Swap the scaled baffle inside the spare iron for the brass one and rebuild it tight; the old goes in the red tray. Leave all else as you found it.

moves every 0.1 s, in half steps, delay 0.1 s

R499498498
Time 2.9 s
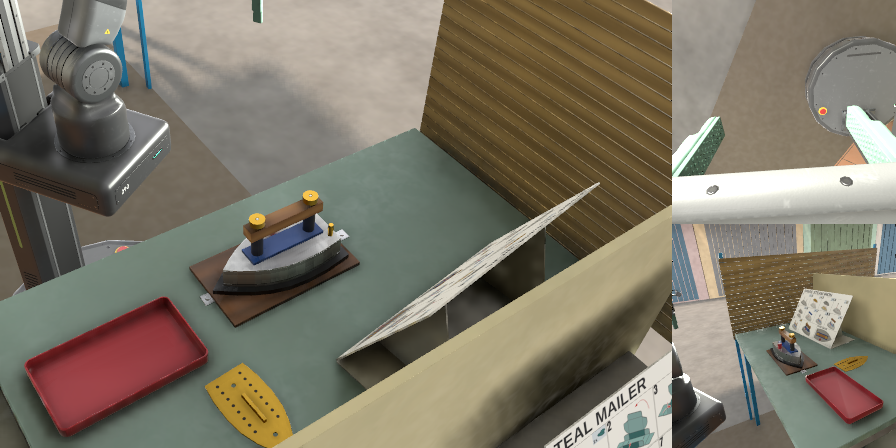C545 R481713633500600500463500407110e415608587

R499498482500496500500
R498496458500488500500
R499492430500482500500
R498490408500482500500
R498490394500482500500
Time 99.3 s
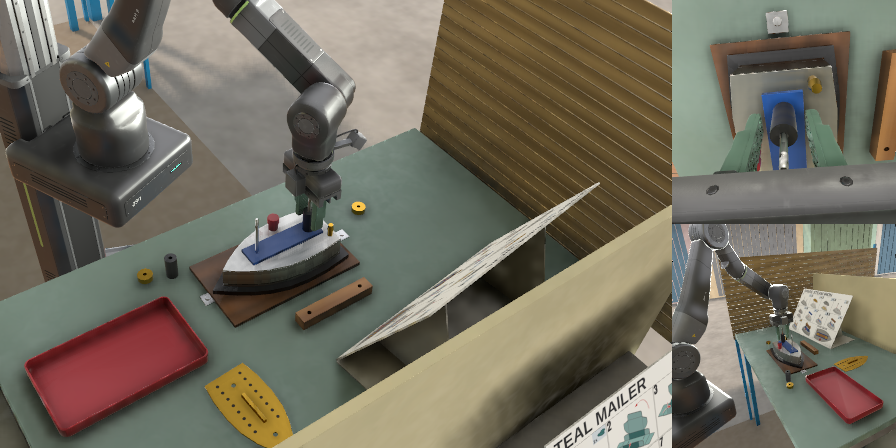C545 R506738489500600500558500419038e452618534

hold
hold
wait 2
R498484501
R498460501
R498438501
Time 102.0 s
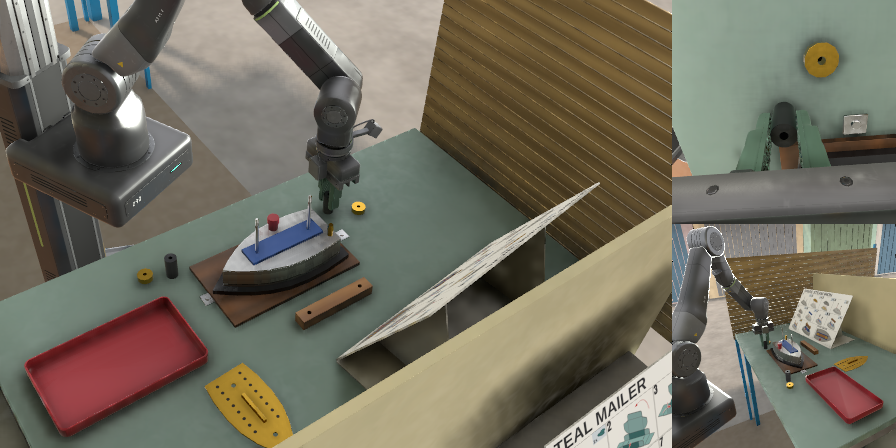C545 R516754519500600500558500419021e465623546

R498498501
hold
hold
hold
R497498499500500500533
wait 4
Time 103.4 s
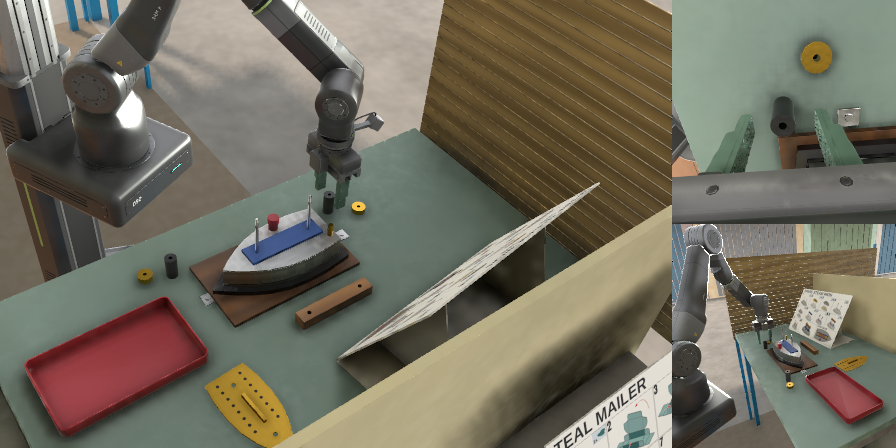C545 R516745518500600500558500419054e459619546

R480408472
R475410461
R468416454
R463422447
R456434440
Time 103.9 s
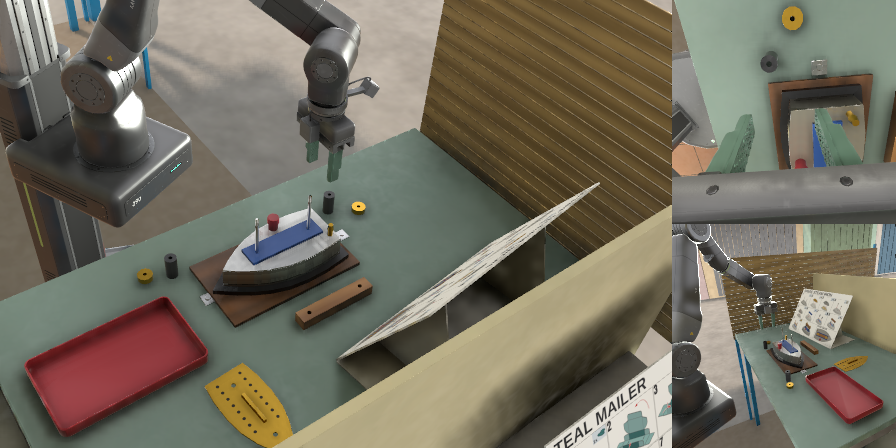C545 R509721507500600500558500419054e442611545

R451450431
R448470424
R445486418
R446502418
R450524425
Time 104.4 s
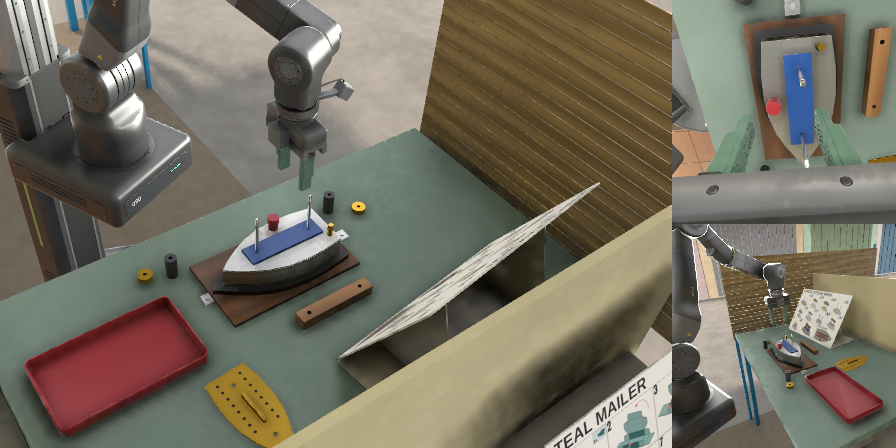C545 R496714486500600500558500419054e436610539

R460544442
R479562473
R494572494
R499576503
R499574503
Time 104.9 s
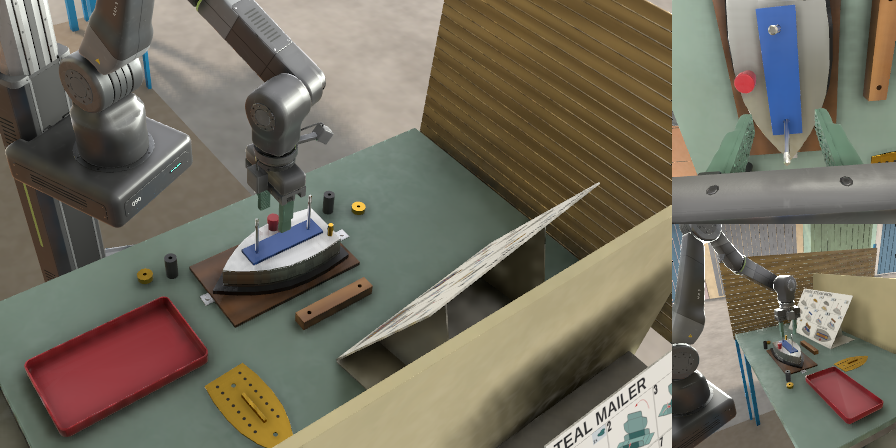C545 R491731478500600500558501419054e442614531

R498568501
R498554501
R498534501
R499518503
hold
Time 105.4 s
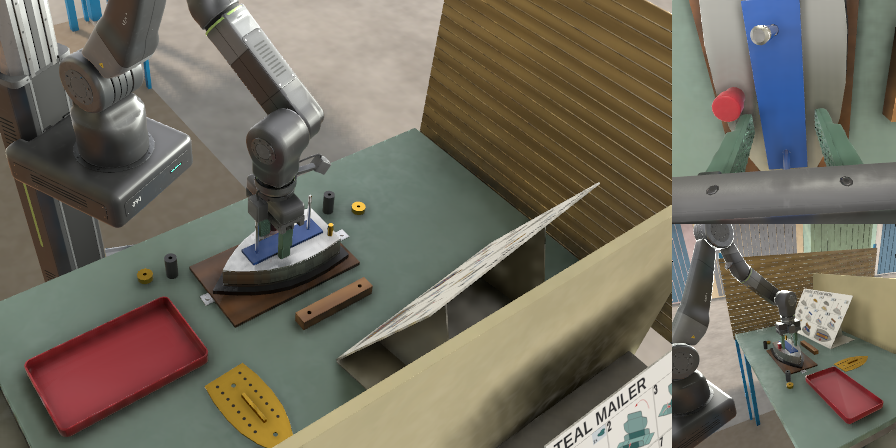C545 R491744478500600500558500419054e449618527

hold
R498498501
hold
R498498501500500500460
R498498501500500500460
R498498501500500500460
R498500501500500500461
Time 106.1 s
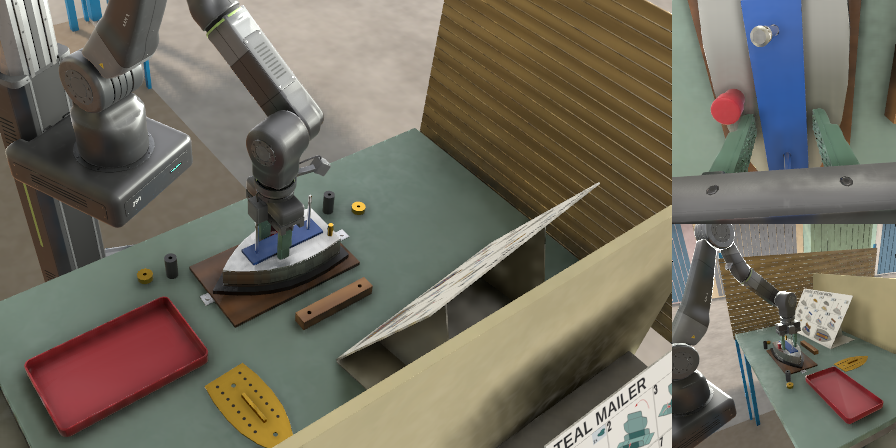C545 R491744478500600500558500419039e449618527

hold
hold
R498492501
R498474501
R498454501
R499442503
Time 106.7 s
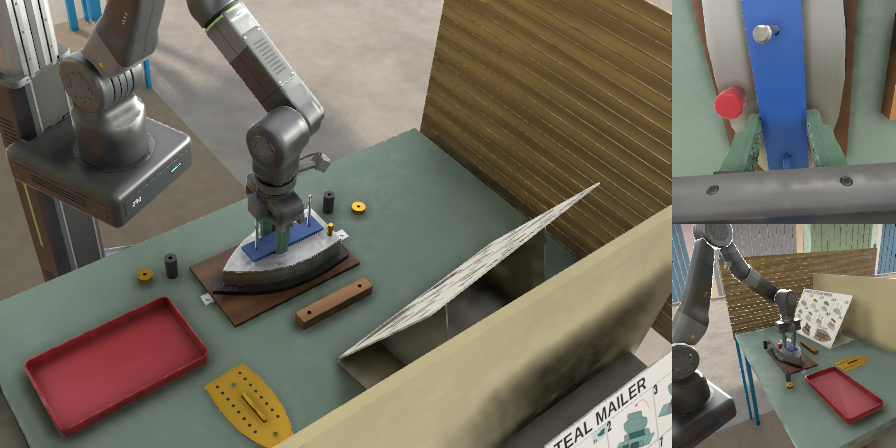C545 R491739478499600500558500419039e446617528

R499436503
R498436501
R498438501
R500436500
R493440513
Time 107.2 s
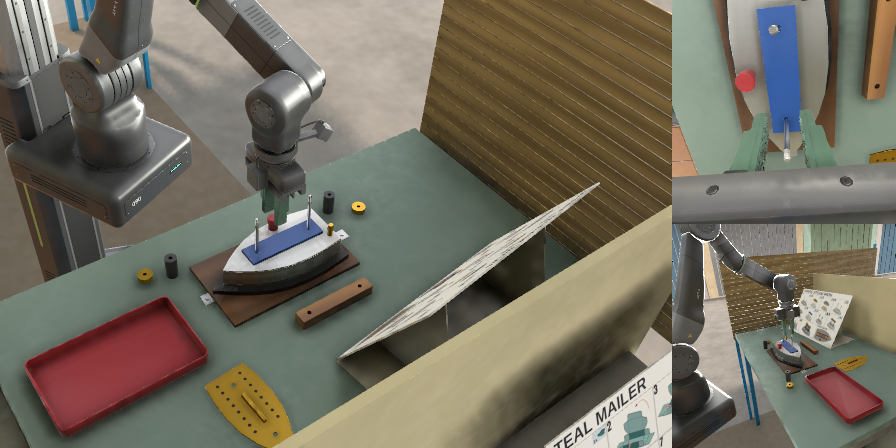C545 R491722478500600500558500419006e438612534

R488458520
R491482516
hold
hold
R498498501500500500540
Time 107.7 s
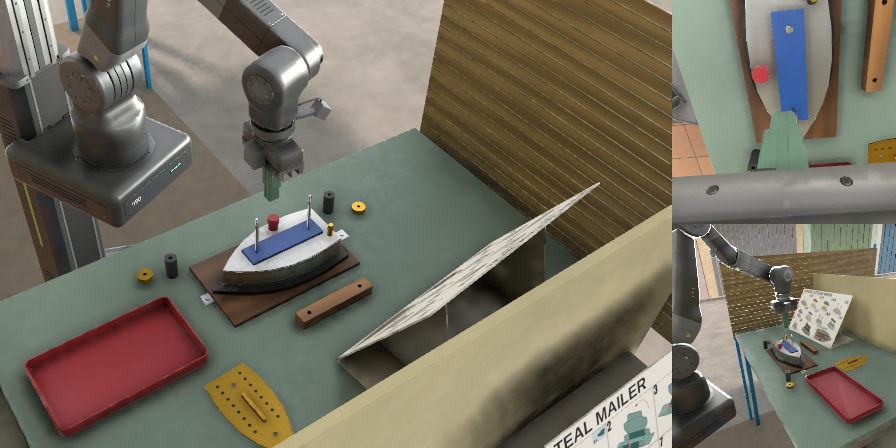C545 R489717481499600500558500419000e434610537

R498498501500500500540
R498498501500500500540
R498500501500500500540
R498500501500500500540
R499500503500500500535
R499498503
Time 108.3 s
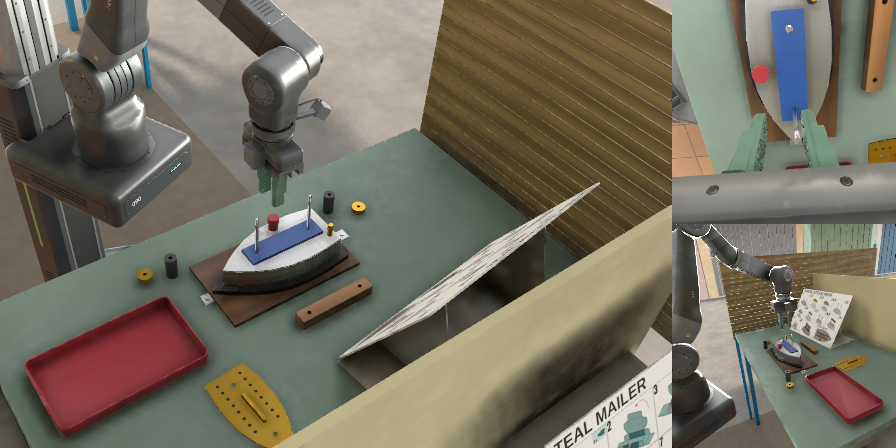C545 R489717481499600500558501419050e434610537

hold
R500500500
R504506491
R508514482499500498500
R506538486
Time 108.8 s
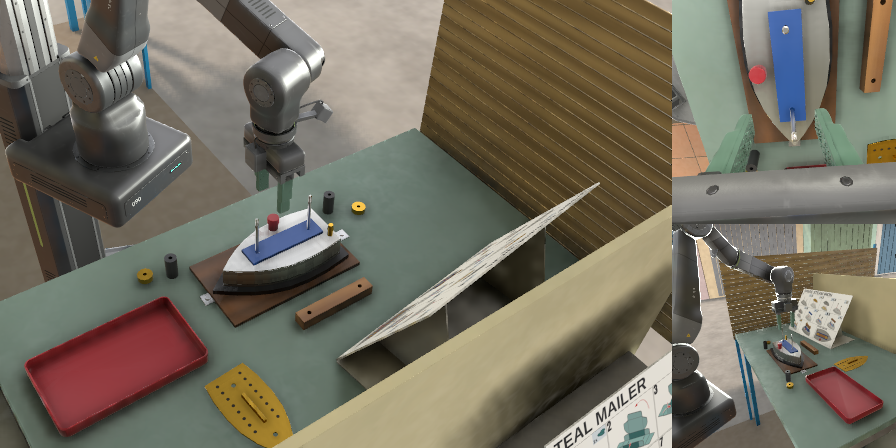C545 R491719479500600500558500419054e436611536

R501564497
R498576501
R498576501
R498570501
R499560503
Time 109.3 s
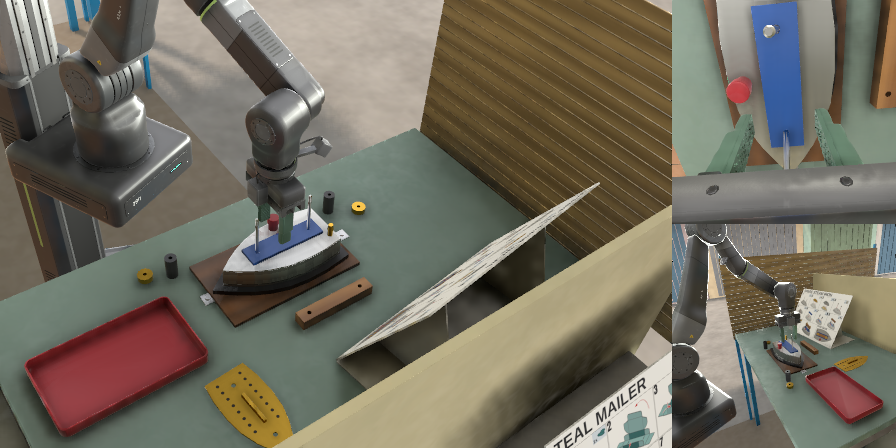C545 R491738478500600500558500419054e446616529

R499542503
R498524501
R498510501
hold
hold
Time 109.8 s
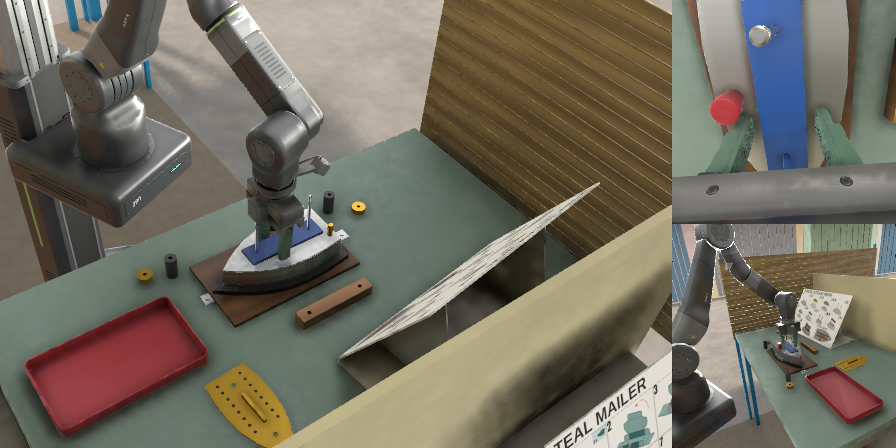C545 R491744478500600500558500419054e449618527

hold
R498498501500500500460
R496498502500500500460
R496498502500500500460
R498498501500500500460
R498500501500500500490
R499500503500500500490
R499490503500500500490
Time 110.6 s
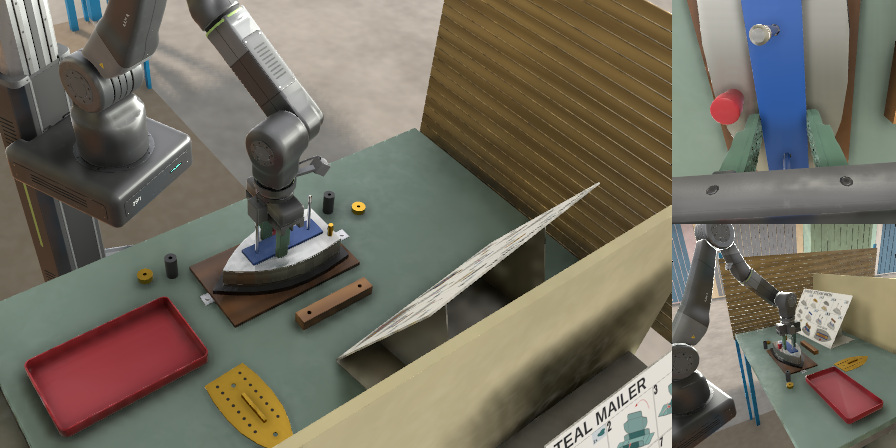C545 R491744478500600500558500419039e449618527

R498472501
R498452501
R498440501
R500436500
R500436500
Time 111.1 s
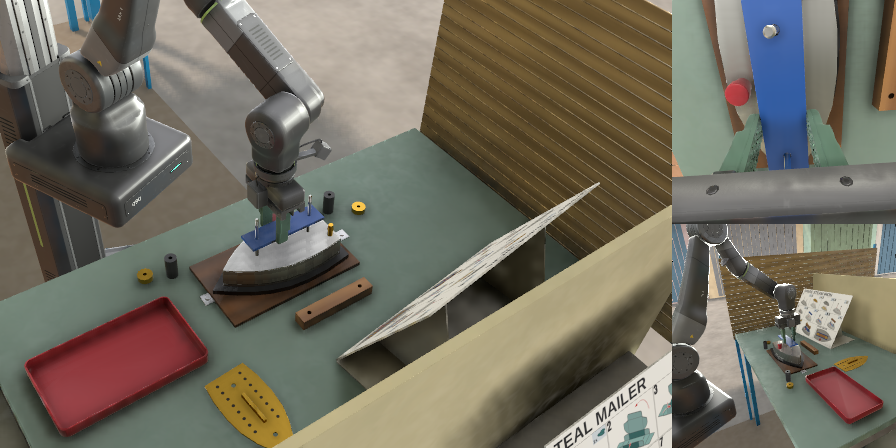C545 R491732478500600500558500419039e443614531

R498438501
R498436501
R491440514
R477446542
R464468567
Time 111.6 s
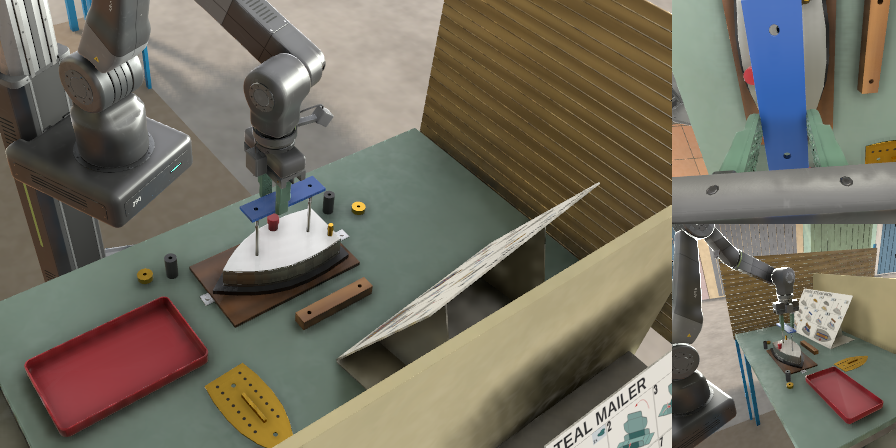C545 R489716482500600500558500419039e433609538

R455502581
R457540580
R463570570
R468586558
R473594546
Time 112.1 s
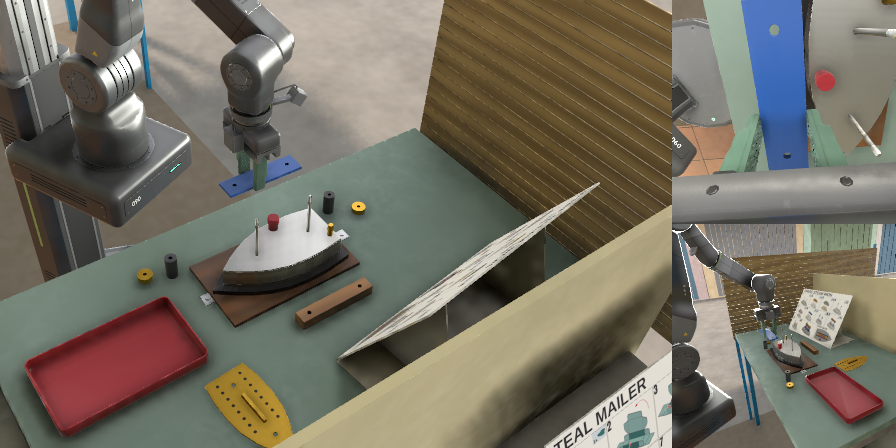C545 R478728501500600500558500419039e427607546

R476598540
R480602535
R485594526
R491576516
R495556507
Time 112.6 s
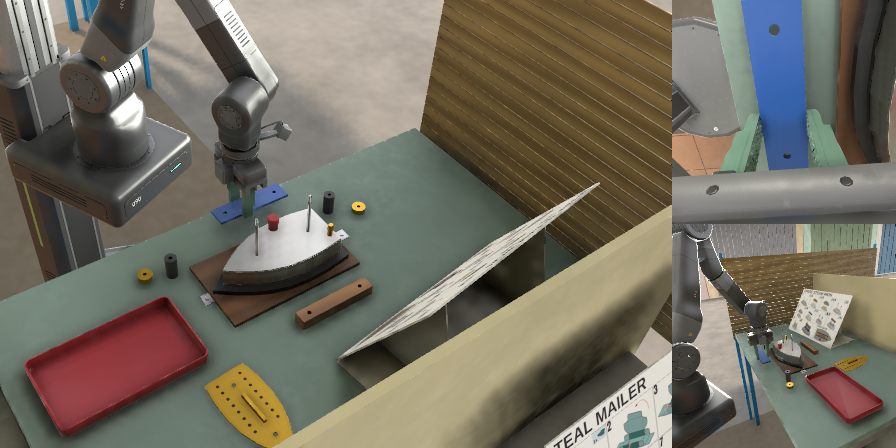C545 R474754509500600500558500419039e444613540

R496536502
R498518501
R498506501
hold
hold
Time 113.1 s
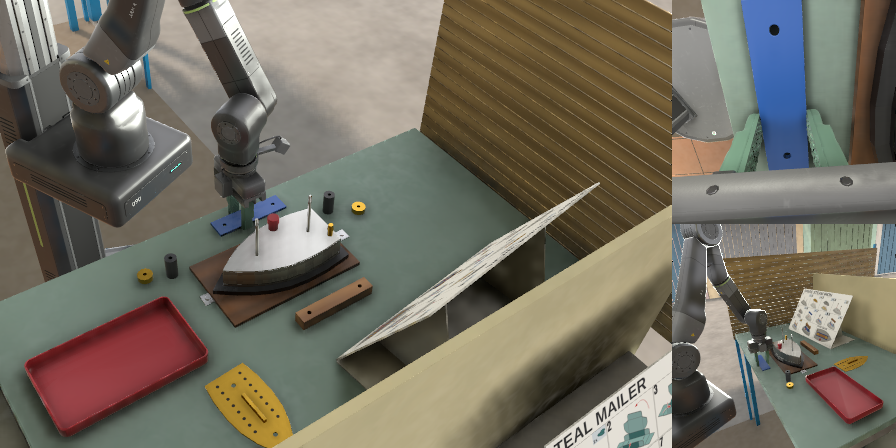C545 R473759509500600500558500419039e449615538

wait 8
R498500501500500500515
hold
hold
hold
R500496500
R500480500
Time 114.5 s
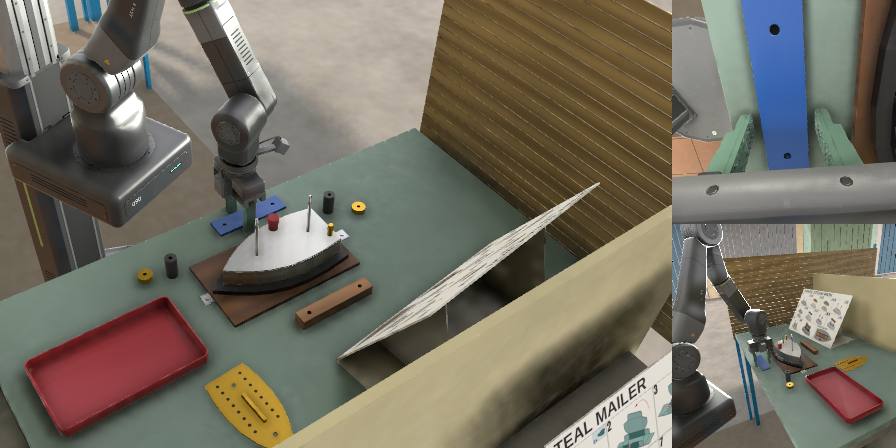C545 R473759509500600500558500419054e449615538

R502458499
R504434495
R509414488
R517406477
R523408472
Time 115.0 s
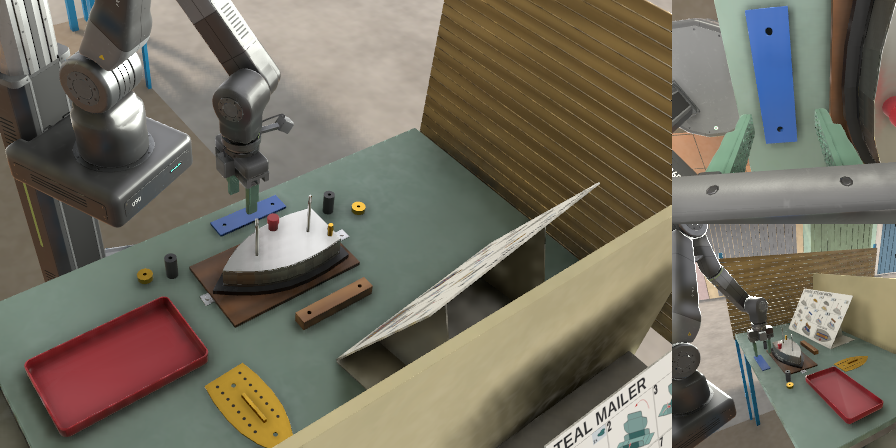C545 R476740506500600500558500419054e433608544

R528410467
R530412463
R535418459
R539428454
R539468454
